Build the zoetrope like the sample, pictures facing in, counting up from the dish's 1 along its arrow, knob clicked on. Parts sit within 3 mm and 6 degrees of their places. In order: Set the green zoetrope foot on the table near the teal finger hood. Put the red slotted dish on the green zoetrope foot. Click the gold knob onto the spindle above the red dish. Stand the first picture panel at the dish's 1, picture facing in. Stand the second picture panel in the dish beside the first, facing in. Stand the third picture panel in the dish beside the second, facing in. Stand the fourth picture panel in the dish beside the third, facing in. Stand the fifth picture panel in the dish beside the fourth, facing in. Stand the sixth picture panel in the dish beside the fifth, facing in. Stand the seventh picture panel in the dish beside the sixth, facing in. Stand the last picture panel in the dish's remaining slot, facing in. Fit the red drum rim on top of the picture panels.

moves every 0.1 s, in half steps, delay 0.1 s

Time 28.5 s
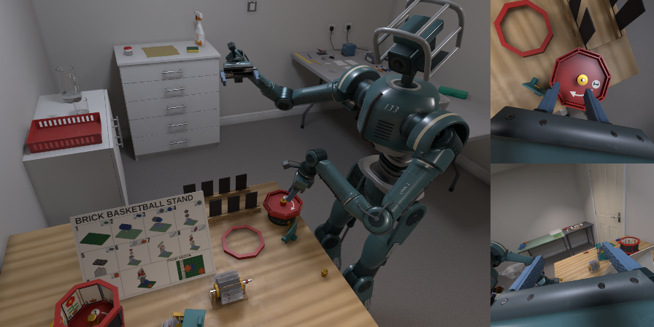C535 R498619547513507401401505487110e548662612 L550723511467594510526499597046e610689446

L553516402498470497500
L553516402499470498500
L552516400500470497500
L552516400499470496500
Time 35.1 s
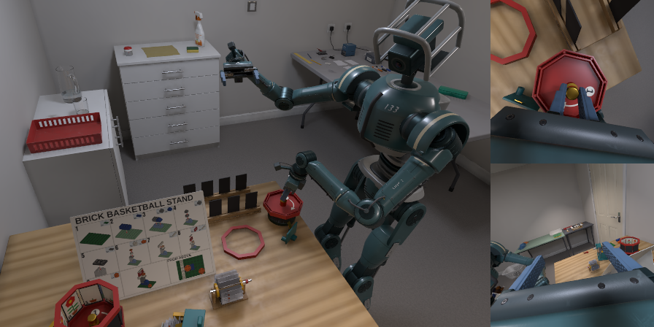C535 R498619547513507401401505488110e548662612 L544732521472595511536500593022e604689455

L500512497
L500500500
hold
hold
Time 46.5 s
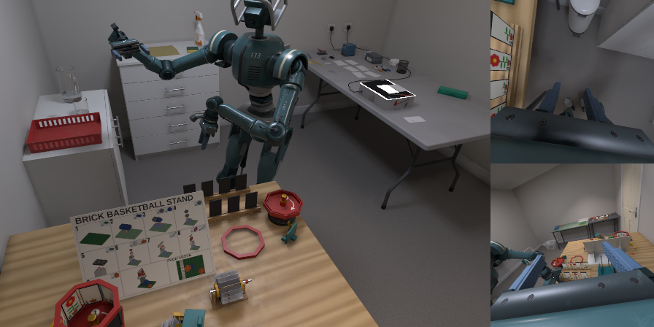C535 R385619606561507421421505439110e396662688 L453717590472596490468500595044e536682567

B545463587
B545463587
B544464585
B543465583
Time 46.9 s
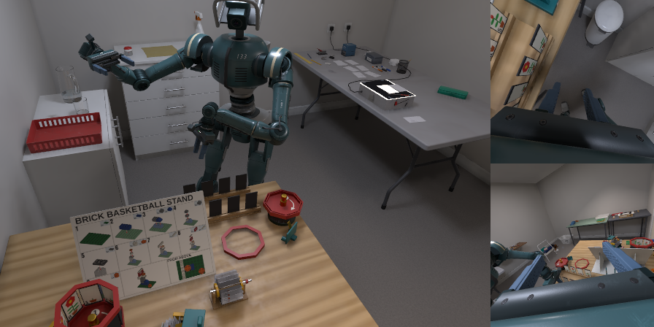C535 R383619563581507442442505419110e367662639 L452717567476596483442500581044e539682569

B542465581
B541466580
B539467578
B537468574
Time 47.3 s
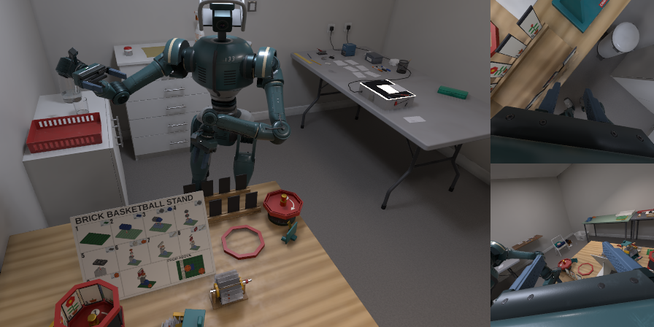C535 R389619532592507460460505408110e359662609 L456717551480596478426500567044e540682571

B536469571
B535471568
B533472565
B530474560
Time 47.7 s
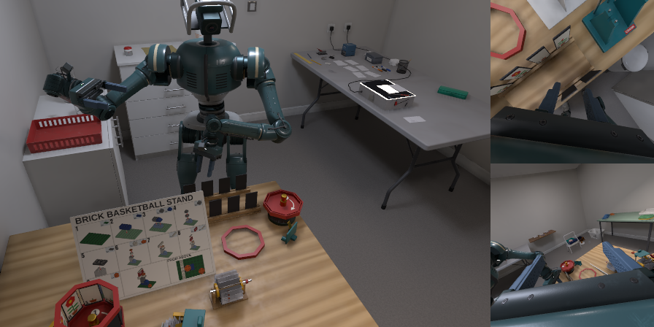C535 R401619503598507481480505402110e356662572 L463717536485596474413500550044e541682574

B528475556
B526477553
B524479548
B522481543
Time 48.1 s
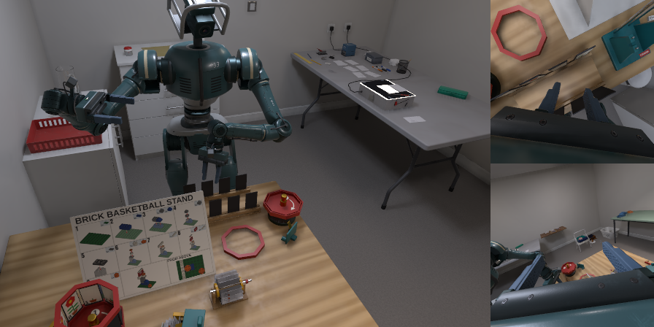C535 R416619482600507498497505400110e359662542 L471717525490596472406500534044e541682576

B519483538
B517485534
B514487528
B511489523
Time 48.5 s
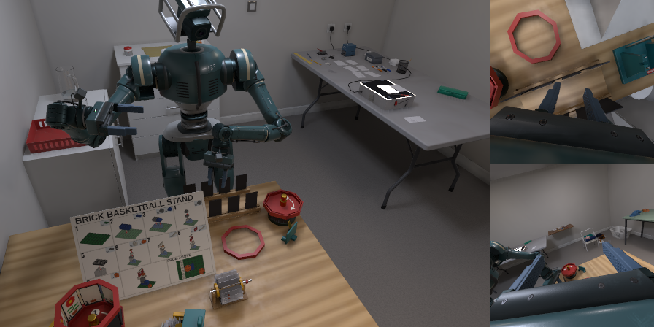C535 R428619470599507510509505401110e364662522 L477717519493596471403500523044e541682577

B508492518
B506494513
B504497507
hold
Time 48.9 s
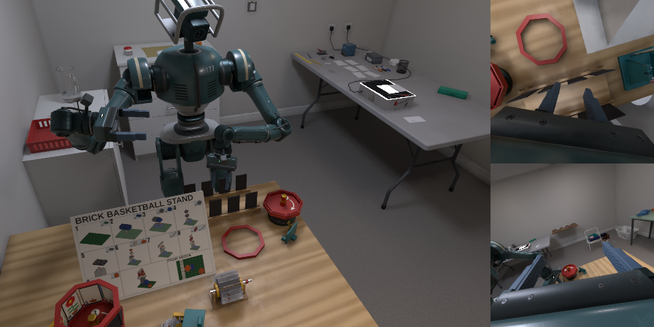C535 R434619464599507515515505401110e368662512 L481717516495596471401500517044e541682578

hold
hold
hold
hold
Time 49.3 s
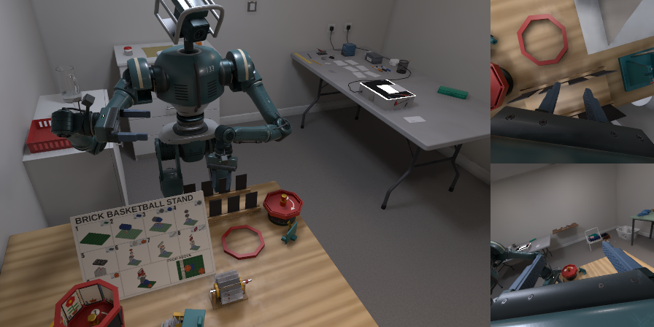C535 R435619464599507515515505401110e368662512 L481717516495596471401500517044e541682578

L495498496500524500480
L489496495498546501500
L487494495497556500500
L487494495497558500500
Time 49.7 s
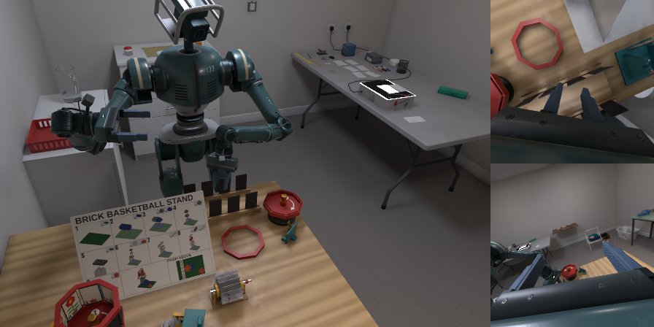C535 R435619464599507515515505401110e368662512 L480717515490595472406500533030e542681577

L487494495498558501500
L488496496498558501500
L488498496498558501500
L488506496498558501500
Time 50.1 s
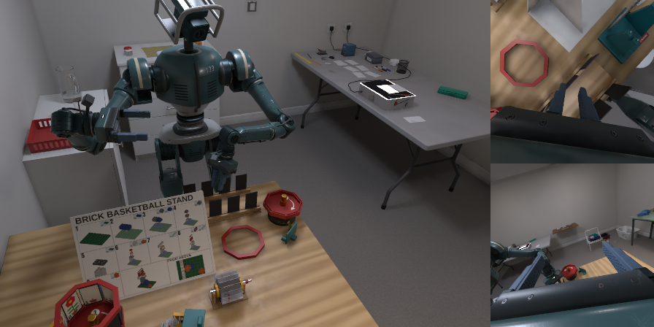C535 R435619464599507515515505401110e368662512 L477716514478595479431500573024e545676575

L488522496498556501500
L490538497498548501500
L493544497498532501500
L497542500500514500500
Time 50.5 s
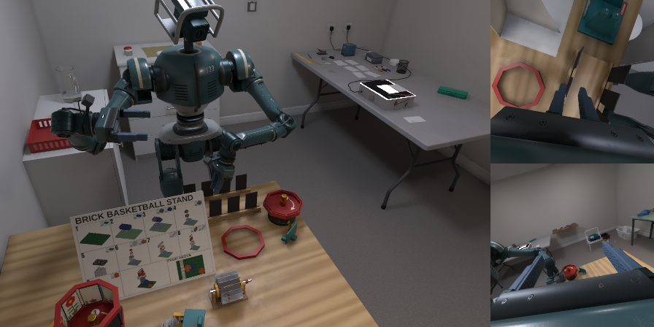C535 R435619464599507515515505401110e368662512 L475721513471595488463500593024e543676573

L498528501500504500500
hold
hold
hold
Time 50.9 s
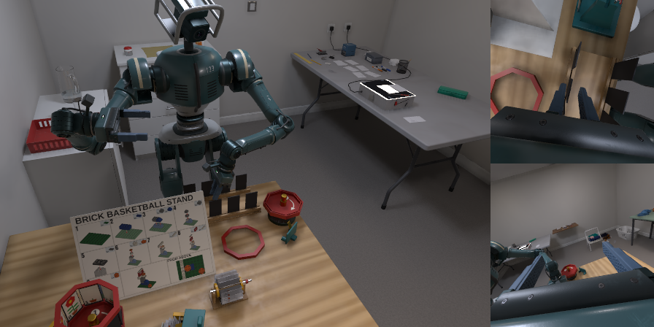C535 R435619464599507515515505401110e368662512 L474726513470595489466500594024e543677574

L506520498500502500500
L508542497
L506552498
L502546499
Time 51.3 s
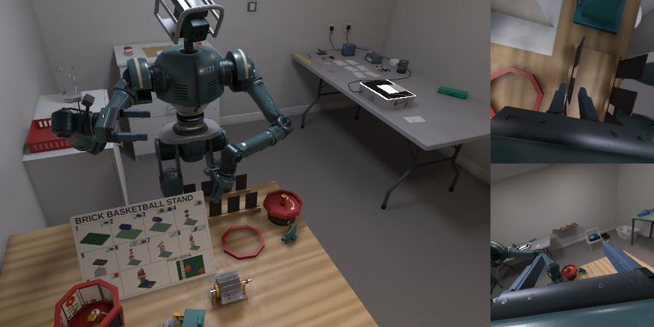C535 R435619464599507515515505401110e368662512 L475733513470595490467500594024e542679575

L500528500
hold
hold
L500498500500500500476
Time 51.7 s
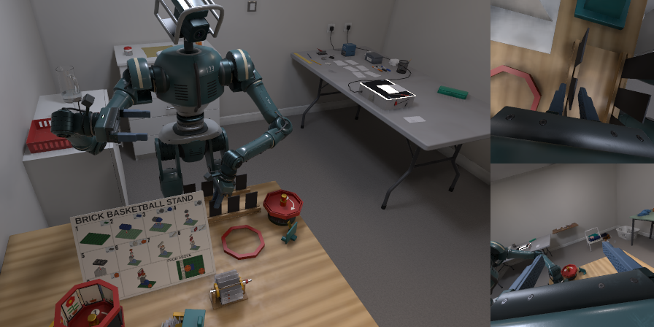C535 R435619464599507515515505401110e368662512 L475737513470595489467500595024e541680576

hold
hold
hold
hold
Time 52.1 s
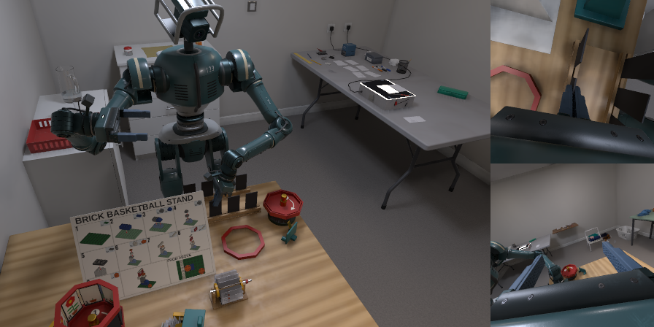C535 R435619464599507515515505401110e368662512 L475736513470595490467500595002e541680576

hold
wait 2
L500470500
L502438499
L503410500
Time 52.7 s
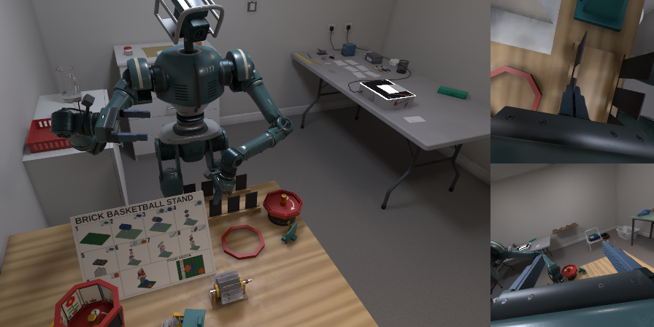C535 R435619464599507515515505401110e368662512 L475730513470595489467500594002e543678575

L504398502
L510398503502492499500e515468487
L522412507502480499500
L541448513500460500500
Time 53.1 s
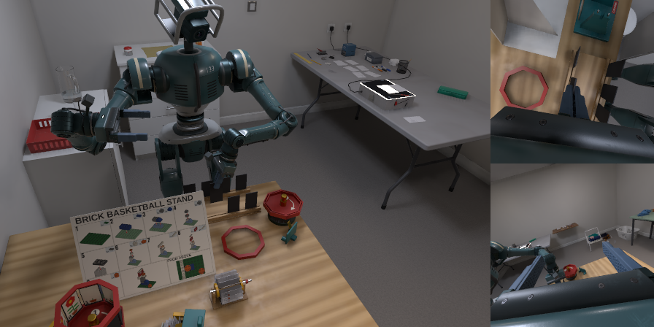C535 R435619464599507515515505401110e368662512 L478709513471595487460500592002e547671573

L560480519500444500500
L570498519501436502500
L570502519501436502500
L570502519500436500500
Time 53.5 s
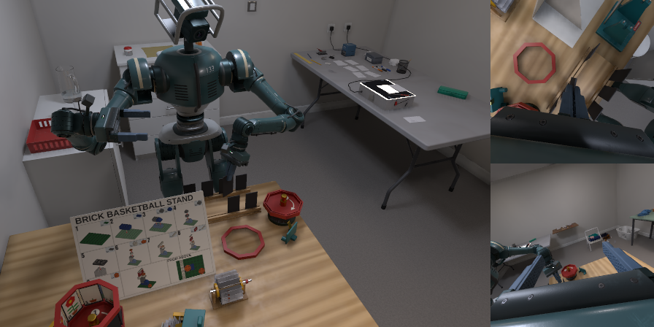C535 R435619464599507516515505401110e368662512 L491707517478595476425500566002e555671583

L571500521500436500500
L569500522500436500500
L569502522502436499500
L571502521503434500500
